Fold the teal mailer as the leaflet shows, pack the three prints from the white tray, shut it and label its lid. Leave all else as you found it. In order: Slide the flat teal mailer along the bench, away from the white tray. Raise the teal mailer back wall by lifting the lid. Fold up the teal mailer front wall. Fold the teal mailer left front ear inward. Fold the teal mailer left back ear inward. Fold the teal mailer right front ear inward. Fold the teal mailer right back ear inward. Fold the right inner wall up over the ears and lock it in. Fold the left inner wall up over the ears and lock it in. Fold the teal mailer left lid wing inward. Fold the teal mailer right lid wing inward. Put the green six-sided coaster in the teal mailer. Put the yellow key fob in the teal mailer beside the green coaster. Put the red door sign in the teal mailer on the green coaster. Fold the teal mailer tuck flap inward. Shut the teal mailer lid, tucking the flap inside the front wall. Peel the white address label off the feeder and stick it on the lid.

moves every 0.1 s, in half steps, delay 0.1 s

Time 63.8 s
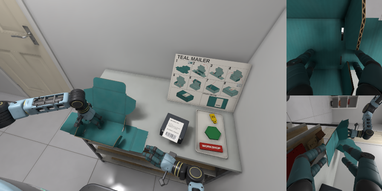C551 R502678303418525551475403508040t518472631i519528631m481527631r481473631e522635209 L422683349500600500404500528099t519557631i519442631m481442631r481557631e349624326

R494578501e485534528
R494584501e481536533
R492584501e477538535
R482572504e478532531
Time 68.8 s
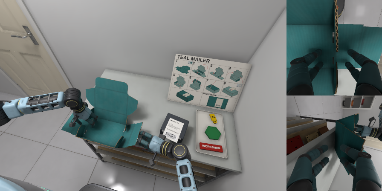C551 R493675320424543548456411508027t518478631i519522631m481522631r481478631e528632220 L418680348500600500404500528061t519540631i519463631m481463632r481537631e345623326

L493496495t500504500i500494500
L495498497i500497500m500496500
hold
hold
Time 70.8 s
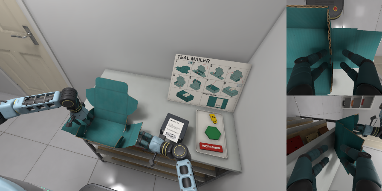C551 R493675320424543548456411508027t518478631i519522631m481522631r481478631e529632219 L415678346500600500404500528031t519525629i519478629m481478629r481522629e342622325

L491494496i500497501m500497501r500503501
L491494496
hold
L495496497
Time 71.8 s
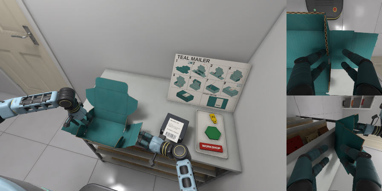C551 R493675320424543548456411508027t518478631i519522631m481522631r481478631e528632219 L414677346500600500404500528036t519526631i519474631m481474631r481526631e340622325

L503500500t500495500i500504500m500504500r500496500
L501498498t500497501i500503501m500503501r500498501
L501498498t500498500i500502500m500502500r500497500
L501498498t500495498i500508498m500508498r500492498
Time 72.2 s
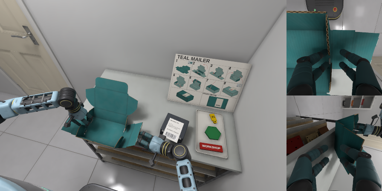C551 R493675320424543548456411508027t518478631i519522631m481522631r481478631e529632219 L414677346500600500404500528025t519520631i519479631m481479631r481521631e340622325

L501500498t500494500i500504500m500505500r500495500
L504500498r500496500
Lt500497501i500502501m500502501r500497501
Lt500496500i500503501m500504501r500496501
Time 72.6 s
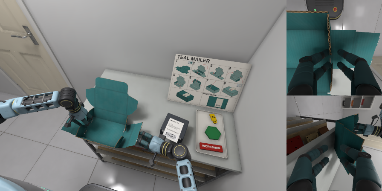C551 R493675320424543548456411508027t518478631i519522631m481522631r481478631e529632219 L415677346500600500404500528016t519515631i519483630m481485631r481515631e341622325

L501498498t500494499i500504500m500504500r500496500
L501498498t500495500i500504500m500505500r500495500
L504498498t500495500i500505500m500505500r500495500
Lt500496500m500505500r500495500
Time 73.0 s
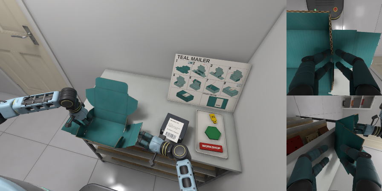C551 R493675320424543548456411508027t518478631i519522631m481522631r481478631e529632219 L416677345500600500404500528006t519509631i519487631m481489631r481510631e342622325

Lt500495500i500504500m500505500r500495500
L498500499t500497500i500505500m500501500r500499500
Lt500499499i500503499m500504498r500496498
Lt500496497i500508496m500509495r500491495
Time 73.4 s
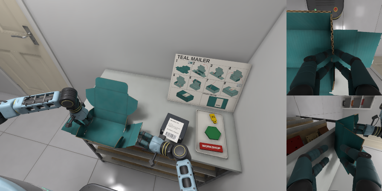C551 R493675320424543548456411508027t518478631i519522631m481522631r481478631e529632219 L416676345500600500404500528000t519506632i519490632m481491632r481508632e342622325

Lt500493496i500512494m500513494r500486494
Lt500492496i500512494m500513494r500487494
L497500498
L497506498
L497514498
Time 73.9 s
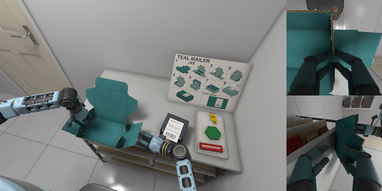C551 R493675320424543548456411508027t518478631i519522631m481522631r481478631e529632219 L416677345500600500404500528000t519506630i519491630m481492631r481507631e342622325

L497520498
L497526498
L500532497499502502500
L500534497
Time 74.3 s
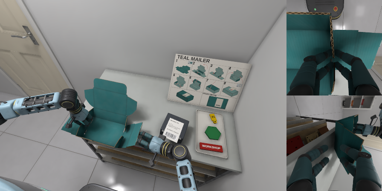C551 R493675320424543548456411508027t518478631i519522631m481522631r481478631e528632219 L416678345500600501404500528000t518505630i519491630m481493630r481507631e342623325

L500534497
L497530498
L497524498
hold
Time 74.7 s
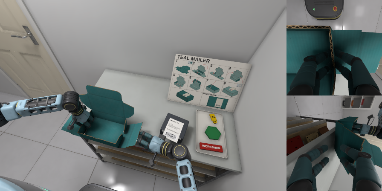C551 R493675320424543548456411508027t518478631i519522631m481522631r481478631e528632219 L416683345499600500404499529000t518505630i519491630m481493630r481507631e343624324

hold
hold
R490480503498502496500t500497500i500503500m500502500r500497500
R481462506496502492500t500494500i500506500m500506500r500493500
R468450514494504488500t500494500i500506500m500506500
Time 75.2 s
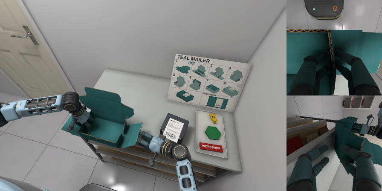C551 R492674320424543548455411509028t518477631i519522631m481523631r481478631e529632219 L416683345500600501404499529000t518506630i519491630m481493630r481507631e343624324

R461454521491506489500t500495500i500506500m500505500r500495500
R454462526493506490500t500494500i500508500m500506500r500494500
R450470529494504491500t500495500i500509500m500506500r500494500
R447476526495502489500t500493500i500512500m500508500r500492500
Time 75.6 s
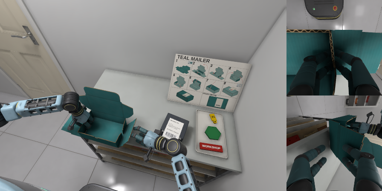C551 R487667323428550548450414514042t518470631i519529631m481529631r481471631e532627221 L416683345500600501404499529000t518506630i519491630m481493630r481507631e343624324

R442480523497502490500i500511500
R442488520i500509500
R440494519498500496500
R444506517
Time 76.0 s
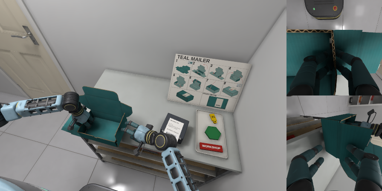C551 R478664327432555548446418516058t518464631i519539631m481536631r481464631e533627226 L416683345500600501404499529000t518506630i519492630m481493630r481507631e342624324

R448516515500500497500t500501500i500499500m500499500r500501500
R457522512499500492500t500504500i500494500m500494499r500506499
R463524511497500483500t500510499i500485499m500485498r500515498
R470522508492502467500t500519496i500472494m500471493r500529493
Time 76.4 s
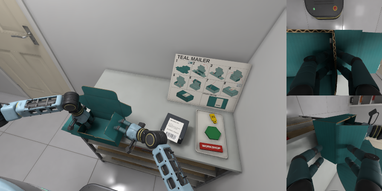C551 R470666329432556548445418517057t518465631i519538631m481535631r481465631e531631231 L416683345500600501404499529000t518506630i519492630m481493630r481507631e342624324

R475518504489504450500t500521494i500468491m500470490r500530490
R480514503488506440500t500495502i500502501m500508502r500492502
R479512505490506439500t500492503m500518505
R481514506490506439500t500488503i500517504r500477505 Li499510496m499511495r499486494
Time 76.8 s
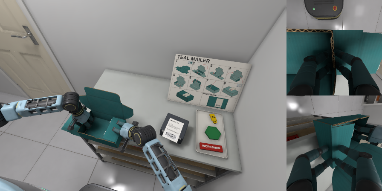C551 R467669330448572545428434521023t518478628i519517627m481510625r481487627e530633237 L416683345499600501404499529000t518506630i519492630m481493630r481508631e343624324

R485516504490506439500t500495502i500510503m500508502r500489502
R489516502490504441500t500500501r500498500
R490518503490504444500t500505500i500502501m500498500r500505500
R492520501488502447500t500507498i500489498m500491498r500510498
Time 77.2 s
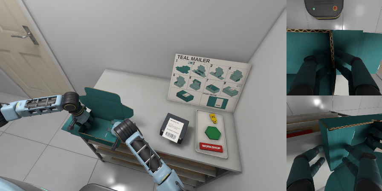C551 R465672331476588542411463527050t518467632i519534632m481529631r481468632e525637249 L416683345499600501404499529000t518506630i519491630m481493630r481507631e343624324

R494522501486502451500m500491498
R497520500485500455500t500506498i500486497m500490498r500509498
R498516499488500462500t500505499m500493499r500507499
R501514498490500466500m500495499
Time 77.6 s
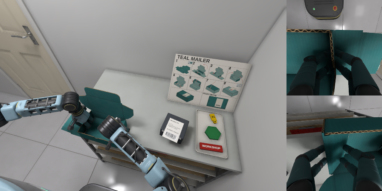C551 R464675331502593535405491529036t518474630i519527631m481521630r481476630e518639261 L416683345500600501404499529000t518506630i519491630m481493630r481507631e343624324

R501512498492500473500t500503500i500493499m500496499r500507499
R504508498t500505499i500490498m500494499r500509498
R505506496498498496500t500506499i500489498m500493499r500510498
R508502496t500507499i500489498m500492498r500512497
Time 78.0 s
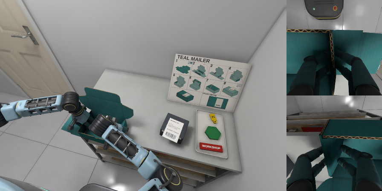C551 R465677331518593531405508530025t518479630i519520629m481515629r481479630e514640267 L416683345500600501404499529000t518506630i519491630m481493630r481507631e343624324

R508502496501500506500t500507498i500488497m500491497r500513496
R510502497501500508500i500487496m500490497r500513496
R510502497t500506498i500485495m500489496r500514495
R510502497501500506500t500506498i500484494m500487495r500514495
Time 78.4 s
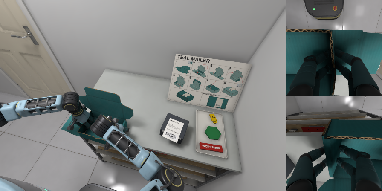C551 R466677331516594532405506529018t518484629i519518630m481512629r481483629e515639265 L416683345500600501404500529000t518506630i519491630m481493630r481507631e342624324

Rt500506498i500482493m500485493r500514495
R508502496503500510500t500506498i500481492m500483492r500515494
R510500497504500518500t500507497i500479491m500482491r500516493
R511500495507500522500t500508497i500479491m500481491r500517493
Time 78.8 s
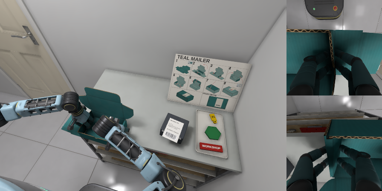C551 R466677330513594533404503529017t518485629i519518630m481513629r481484629e516639263 L416683345500600501404500529000t518506630i519491630m481493630r481507630e342624324

R510498497505500521500t500508497i500480491m500480490r500517493
R507498497504500515500i500482491r500516493
Rt500507497i500487493m500481489r500515493
Rt500507497i500487493m500480488r500515493
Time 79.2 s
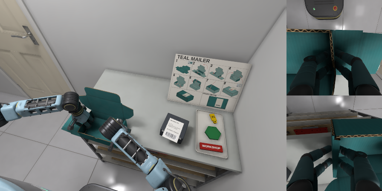C551 R467677330502593535405491529005t518488627i519509627m481509628r481489628e520639258 L416683345500600501404500529000t518506630i519491630m481493630r481507630e342624324

Rt500508497i500486492m500479487r500516492
Ri500485492m500478487r500517492 Lt501493497i499510496m499512495r499487494
Rt500509497i500483491m500476486r500518491 Li499510496m499512495r499487494
R500498500497500490500t500510496i500482490m500477486r500519490 Li499510496m499512495r499487494
R497500500491500474500i500483490 Li499510496m499512495r499487494
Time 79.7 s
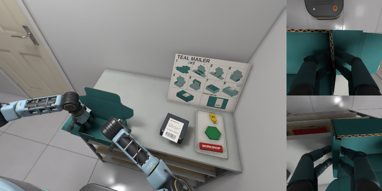C551 R467677330501593536405490529004t518489628i519509627m481509628r481490628e520638257 L416683345500600501404500529000t518506630i519491630m481493630r481507630e342624324

R494502501490500466500t500507497i500486492m500480488r500516492 Li499510496m499512495r499487494
R494506501491500471500t500504499i500490495m500485492r500511495 Li499510496m499512495r499487494
R496508499494500481500t500503499m500484492r500512495 Li499510496m499512495r499487494
R498510499495500487500i500491496m500485492r500514494 Li499510496m499512495r499487494
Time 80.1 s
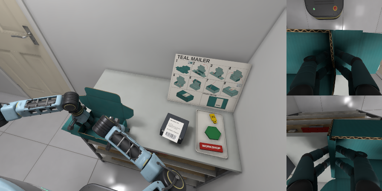C551 R467678330516594531405507529004t518488628i519509627m481508627r481488628e516639264 L416683345500600501404500529000t519506630i519491630m481493630r481507630e343624324

R498512499496500488500i500492497m500487493r500514494 Li499510496m499512495r499487494
R498514499496500488500i500493497r500514494 Li499510496m499512495r499487494
R498516499497500490500t500503499m500489494 Li499510496m499512495r499487494
R498518499496498492500i500494498r500514495 Li499510496m499512495r499487494
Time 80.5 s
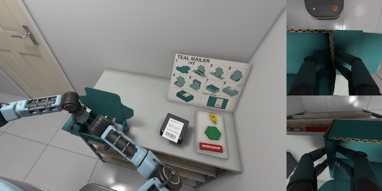C551 R467678330523593530405514529005t518488628i519509627m481507627r481486629e513639267 L416683345500600501404500529000t519506630i519491630m481493630r481507630e343624324

R498518499496498495500i500495498m500490495 Li499510496m499512495r499487494
Li499510496m499512495r499487494
Ri500496499m500491496r500515494 Li499510496m499512495r499487494
R501514498 Li499510496m499512495r499487494
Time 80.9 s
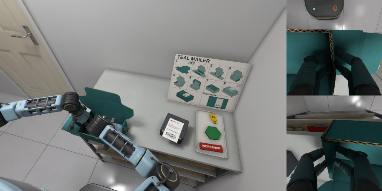C551 R467679330526592529406518529005t518487628i519509626m481506626r481486629e512640268 L416683345500600501404500529000t519506630i519491630m481493630r481507630e343624324

Rm500492496 Li499510496m499512495r499487494
Rm500492497 Li499510496m499512495r499487494
Rt500507498i500491497m500489495r500519491 Lt501495498i499508497m499509496r499490496
Rt500515492i500479488m500478486r500531481 L500506497t500498499i500503499m500503499r500497499
Rt500517491i500476486m500475483r500534478 L500502497t500501500i500499500m500499500r500501500
Rr500534477 L500498497t500503500i500497500m500497500r500503500
Rm500475483 L498490499t500501500i500499500m500499500r500501500
L500464500t500502500i500498500m500498500r500502500
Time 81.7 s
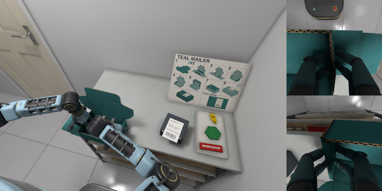C551 R467679330526592529406518529003t518489628i519508626m481505625r481486629e512640268 L416683345500600500404500529001t519508630i519490630m481491631r481508631e343624324

L500434500t500506500i500494500m500494500r500506500
R502512501499498502500 L500412500t500517500i500484500m500484500r500517500
R502512504499494502500t500515492i500480488m500478486r500531481 L496404499498500496500t500507500i500496500m500495500r500506500
R503512507499492502500t500512494i500484491m500482489r500527484 L478412497497498483500t500513500i500489500m500487500r500513500
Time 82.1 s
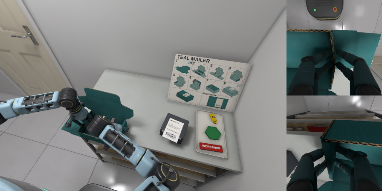C551 R467679330526592529406518529003t518489628i519508626m481505625r481486629e512640268 L416675345500600500404500529015t519515631i519484631m481485631r481515631e342622325

R503510510t500514493i500481490m500479488r500531481 L453430494495496465500i500493500
R503506507497494500500t500516492i500478488m500476485r500533478 L418456491493492444500r500508500
R501500506t500516491i500475484r500532480 L394478486489490426500i500496500
R500498503t500515492i500476485m500477485r500530481 L378492482489488416500
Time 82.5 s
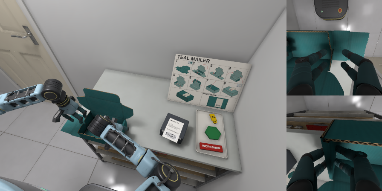C551 R467679331525592529405517526003t518489628i519508626m481505625r481486629e512639268 L410662344516599498405516527037t519527631i519474631m481473631r481526631e329618322

R500496500t500511494i500482490m500483490r500523488 L377500479489488411500
Rt500504498i500494497m500494497r500508497 L383514478491486413500
R501494496t500499500i500501500m500501500r500499500 L393528485493484417500
R502490497499500502500t500497500i500503500m500503500r500497500 L417532495496484436500
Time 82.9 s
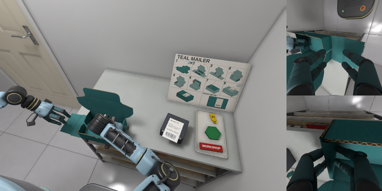C551 R467678332525593529405518525004t518488628i519508626m481506626r481486629e513639269 L392661340560579493423560519039t519528631i519472631m481472631r481528631e300606297

R502486497498500503500t500495501i500506501m500507501r500495500 L442530506498486457500
R502482497497500508500t500491502i500512503m500514504r500492501 L466524503499490474500
R501480496497500508500t500492502i500512503m500515504r500492501 L480522498498494482500
R502480494497500508500t500494502i500510503r500495502 L485520494499496484500
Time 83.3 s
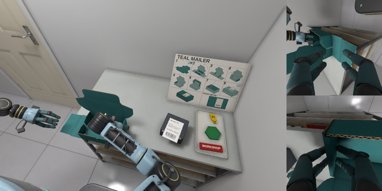C551 R467676332523593528404516525016t518482629i519514628m481512627r481481629e513638269 L381666340582557497444582513039t519528631i519472631m481472631r481528631e295597289

R502480494495502507500t500497501m500507502 L485520494499498484500
R502480494495502507500t500498501i500503501r500499501 L485518494497498483500
R502480494494502508500i500502501 L486518495497498483500
R502480494496500509500 L488518496498498482500
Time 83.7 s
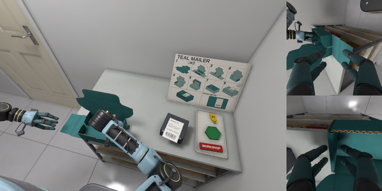C551 R467673331519595526404513525031t518476631i519523630m481524630r481475631e514638269 L379669340587549498451587511039t519528631i519472631m481472631r481528631e295598289

R502476494496500509500t500496500i500504500m500504500r500497500 L485522494498498482500e503528500
R503454490490502517500e519474508 L473534493498494472500e503578468
R497434490485504524500t500495500i500505500m500506500r500495500e525456520 L461546492497492463500e508614447
R472440502478504524500i500504500r500496500e508446547 L461542492497490466500
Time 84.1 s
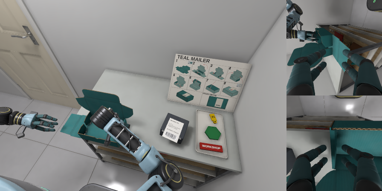C551 R467669330514596523403508525038t518473631i519527631m481527631r481474631e515636269 L377672339592539498461592509039t519528631i519472631m481472631r481528631e295603289

R442464520474502519500t500495500i500505500m500505500r500494500e477446574 L463532493
R416490536472500512500i500504500e448450591
R409512541471500509500e439452586
R432550533e450472557
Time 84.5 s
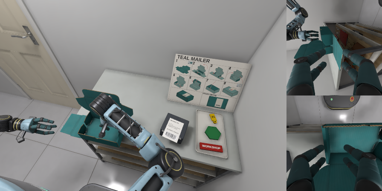C551 R459662332503600509403500526047t518468631i519531631m481532631r481468631e514628279 L371677339597525501475597507039t519528631i519472631m481472631r481528631e296616282

R461584517489500505500e469498522 L502498497
R488600504496500502500
R500594497
R502572497
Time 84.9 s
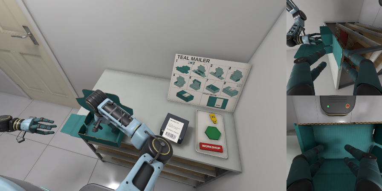C551 R450672336501600500403501526049t518467631i519532631m481533631r481467631e507626286 L371677339597525501475597507039t519528631i519472631m481472631r481528631e296616282

R500550497
R501536498
R501528496
R502518497
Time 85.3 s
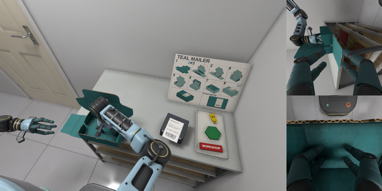C551 R450683336500600499403501526049t518467631i519532631m481533631r481467631e506629284 L371677339597525501475597507039t519528631i519472631m481472631r481528631e297616282

R502518497
Ri500501501m500501501
hold
hold
Ri500502501m500502501
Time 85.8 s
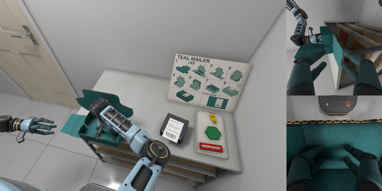C551 R450683336500600500403500526049t518467631i519532631m481532631r481467631e506629284 L371677338597525501475597507039t519528631i519472631m481472631r481528631e297616282

Rt501501500r500501500
L504498501
hold
Rt500501501r500501501
Ri500503501m500503501
hold
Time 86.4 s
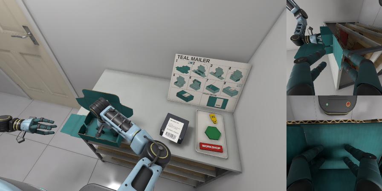C551 R450683336500600500403500526049t519467631i519532631m481532631r481467631e506629284 L372677338597525501475597507039t519528631i519472631m481472631r481528631e297616282

hold
L503522500e509530494
Rm500503501 L504544501e520558485
L504568501e533584477
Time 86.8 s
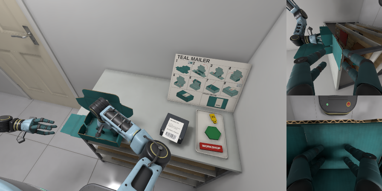C551 R450683336500600500403500526049t519467631i519533631m481533631r481467631e506629284 L372679338597525501475597507039t519528631i519472631m481472631r481528631e297617281

Ri500503501 L506578499e543590477
L507584497e550588481
L510584497e549574493
Rt500499500 L519572494
